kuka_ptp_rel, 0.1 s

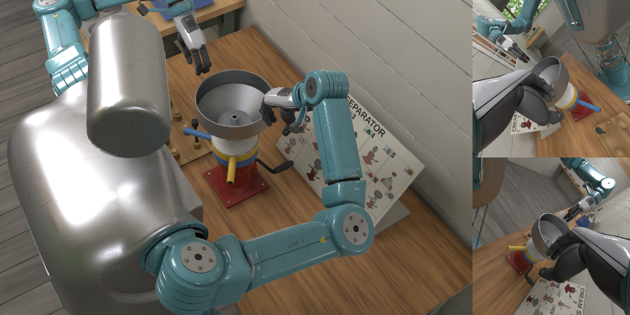R joints 74 9 -58 89 86 -84 -32, 415 67 397, 3 1 -100, -24 97 1, 30, tips 15 24 124, 21 69 125, 5 70 125. L joints 19 82 -9 107 120 -81 -67, 353 370 375, 2 -3 -100, -9 100 -3, 34, tips 15 -22 124, 21 -71 125, 5 -71 125. Torso joints 398. Base. Camera -66 -584 1333, 30 53 -80, 86 -50 -1

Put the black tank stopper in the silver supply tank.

R: PTP_REL {A1 -1.21, A2 3.77, A3 1.38, A4 2.45, A5 1.53, A6 -1.03, A7 -1.03}
R: GRIP(30.3)
L: PTP_REL {A1 -1.99, A2 -0.26, A3 -0.25, A4 -1.84, A5 -0.35, A6 0.06, A7 -3.62}
L: GRIP(34.0)
